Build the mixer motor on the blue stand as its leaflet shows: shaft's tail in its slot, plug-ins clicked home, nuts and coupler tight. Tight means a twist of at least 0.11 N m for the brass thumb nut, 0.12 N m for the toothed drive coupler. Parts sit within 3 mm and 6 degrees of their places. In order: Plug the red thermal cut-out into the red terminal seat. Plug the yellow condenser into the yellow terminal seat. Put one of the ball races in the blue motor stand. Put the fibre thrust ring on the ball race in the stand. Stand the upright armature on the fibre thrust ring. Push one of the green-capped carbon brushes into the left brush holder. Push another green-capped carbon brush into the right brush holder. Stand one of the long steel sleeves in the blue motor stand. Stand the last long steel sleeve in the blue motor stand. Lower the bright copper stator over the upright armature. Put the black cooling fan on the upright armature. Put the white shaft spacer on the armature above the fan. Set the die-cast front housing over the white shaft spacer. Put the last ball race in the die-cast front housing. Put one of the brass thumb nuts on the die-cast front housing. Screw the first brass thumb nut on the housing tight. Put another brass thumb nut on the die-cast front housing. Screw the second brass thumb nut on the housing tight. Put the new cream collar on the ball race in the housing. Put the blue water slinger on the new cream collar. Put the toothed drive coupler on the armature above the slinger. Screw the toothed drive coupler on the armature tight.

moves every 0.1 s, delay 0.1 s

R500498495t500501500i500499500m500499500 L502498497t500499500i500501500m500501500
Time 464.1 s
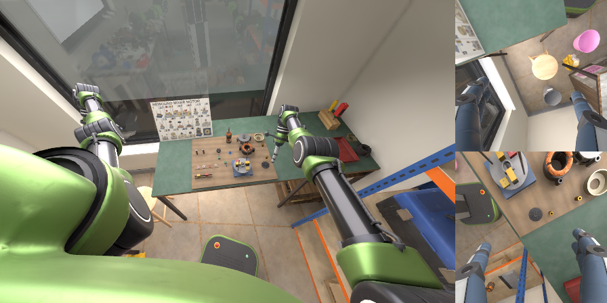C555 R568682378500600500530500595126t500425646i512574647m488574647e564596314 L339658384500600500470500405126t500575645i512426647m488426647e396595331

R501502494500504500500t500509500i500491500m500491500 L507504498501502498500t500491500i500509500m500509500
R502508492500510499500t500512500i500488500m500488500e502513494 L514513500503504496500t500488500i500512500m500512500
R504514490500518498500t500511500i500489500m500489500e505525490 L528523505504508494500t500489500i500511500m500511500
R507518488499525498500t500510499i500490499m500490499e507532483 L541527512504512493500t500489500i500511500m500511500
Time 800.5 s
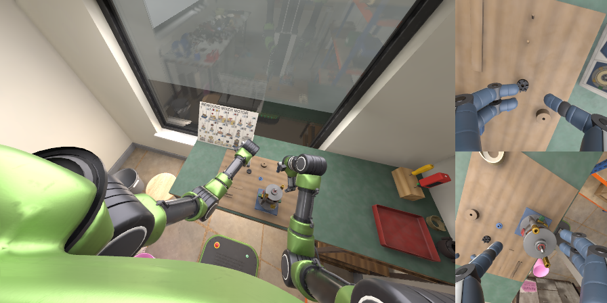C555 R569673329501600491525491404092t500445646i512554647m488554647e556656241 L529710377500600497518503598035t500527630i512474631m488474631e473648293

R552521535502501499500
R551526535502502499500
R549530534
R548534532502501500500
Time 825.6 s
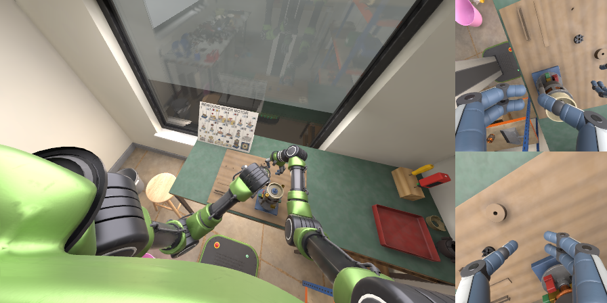C555 R566709362503600498576497435042t500470645i512529647m488529647e562648267 L527670315499600498565503576016t500518629i512484630m488484630e456657265

R435510514 L449529490
R439511514 L461528493
R445513512 L473524494
R458515509 L485515497
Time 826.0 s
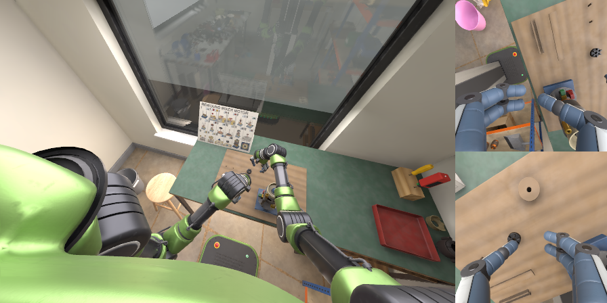C555 R545713368503600498576496435042t500470645i512529647m488529647e556646271 L511679312498600497565503576016t500518629i512484630m488484630e438656253

R471515506
R485511502
hold
R499501499 L500500498
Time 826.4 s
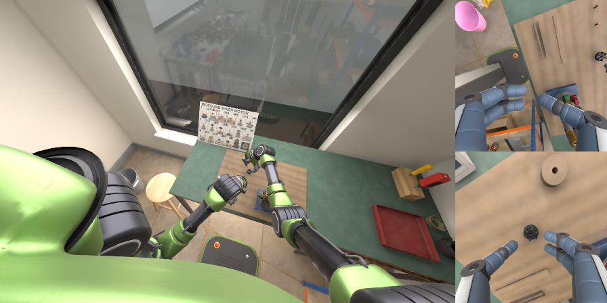C555 R535718370503600498576497435042t500470645i512529647m488529647e551644275 L508682312498600497565503576016t500518629i512484630m488484630e434656250

hold
hold
hold
hold
L501499499
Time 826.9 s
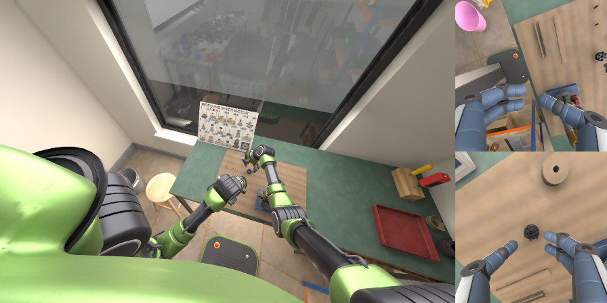C555 R535718371502600498576497435042t500470645i512529647m488529647e551644275 L508682312498600497565503576016t500518629i512484630m488484630e434655250

R501499499 L502499499
hold
R501499499
hold
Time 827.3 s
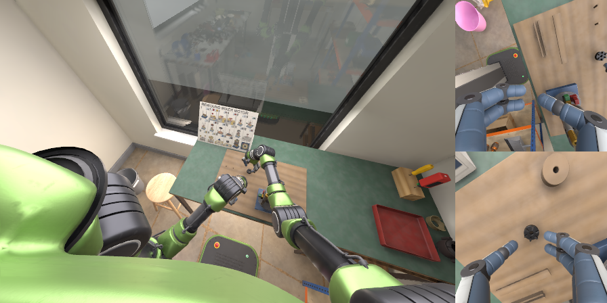C555 R535718371502600498576497435042t500470645i512529647m488529647e551644275 L508682312498600497565503576016t500518629i512484630m488484630e434656250

hold
R500503499500493500500 L500500499
R500507499500486500500
R500510498500481500500
R500511499500481500500
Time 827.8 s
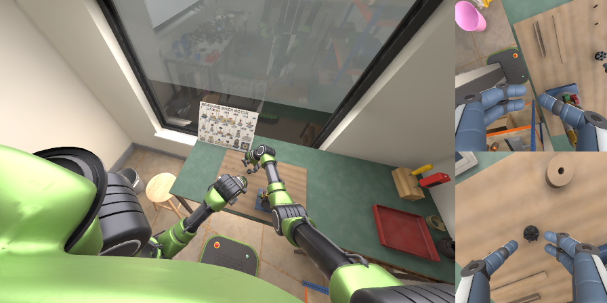C555 R535720370503600498582497443042t500470645i512529647m488529647e551643277 L508682312498600497565503576016t500518629i512484630m488484630e434656250

R500513499500487500500
R500515499
R500514498
R500512498
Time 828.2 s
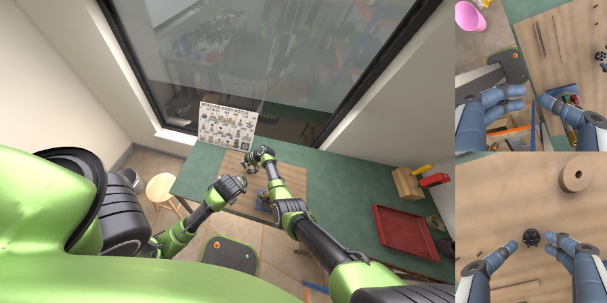C555 R535725370503600498589497455042t500470645i512529647m488529647e552640281 L508682312498600497565503576016t500518629i512484630m488484630e434656250

R500508499
R500505499
R500503499
R500503499
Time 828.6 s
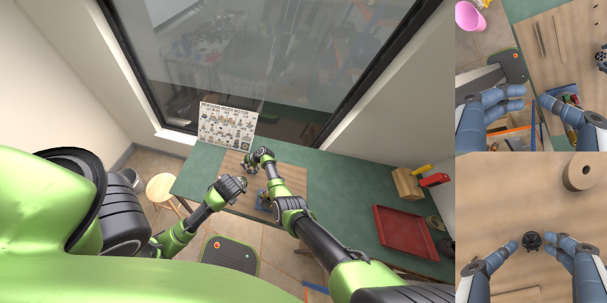C555 R535728370503600499589497455042t500470645i512529647m488529647e552639283 L508682312498600497565503576016t500518629i512484630m488484630e434656250

R500501499
hold
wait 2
Rt500504500i500496500m500495500
Rt500512500i500488500m500488500
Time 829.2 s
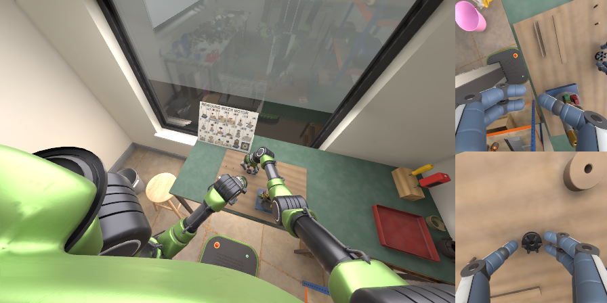C555 R535728370503600499589497455042t500470645i512529647m488529647e552639283 L508682312498600497565503576016t500518629i512484630m488484630e434656250

Rt500512500i500488500m500488500
Rt500512500i500488500m500489500
Rt500503499i500498499m500497499
Rt500509496i500494497m500493497
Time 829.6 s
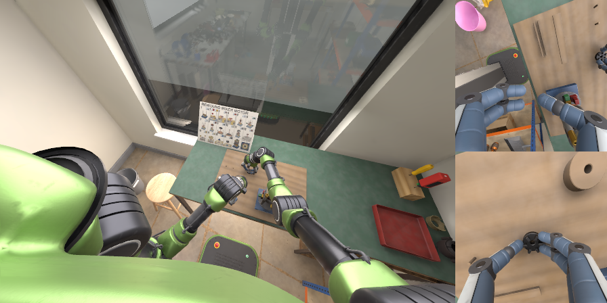C555 R535728370503600499589497455023t500479646i512519647m488520648e552639283 L508682312498600497565503576016t500518629i512484630m488484630e434656250

Rt500514493i500490495m500488495
Rm500488495
Rt500515494i500487495m500486495
Ri500487496
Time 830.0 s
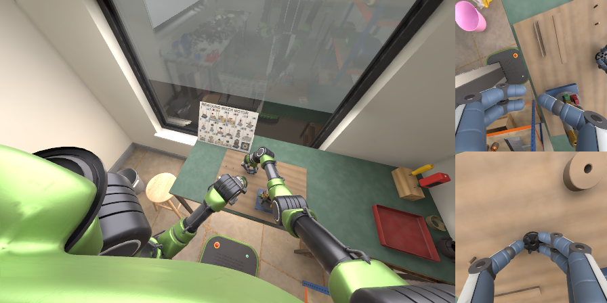C555 R535728370503600498589497455021t500481644i512519646m488519647e552639283 L508682312498600497565503576016t500518629i512484630m488484630e434656250

hold
Rt500514495
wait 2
R500496499
R501490498
R502479496500499500500
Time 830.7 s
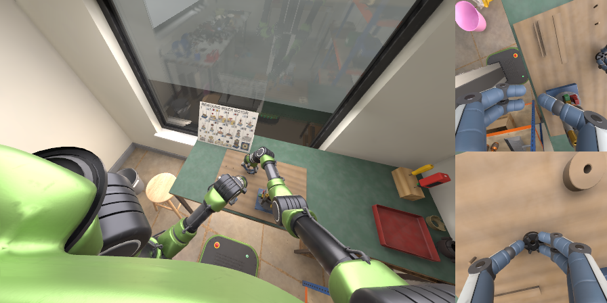C555 R535728370503600499589497455021t500481644i512519646m488519647e552639283 L508682312498600497565503576016t500518629i512484630m488484630e434656250

R503468492500499499500
R505456486500498499500
R509449478
R512446471499498499500
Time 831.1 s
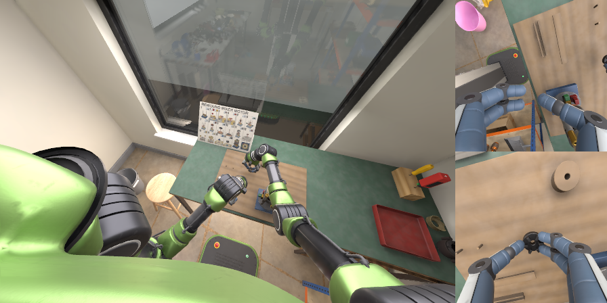C555 R536716368504600499590496457021t500481644i512519646m488519647e552643277 L508682312498600497565503576016t500518629i512484630m488484630e434656250

R515446467
R516447464499498499500
R517449462499498499500
R517451460498498498500
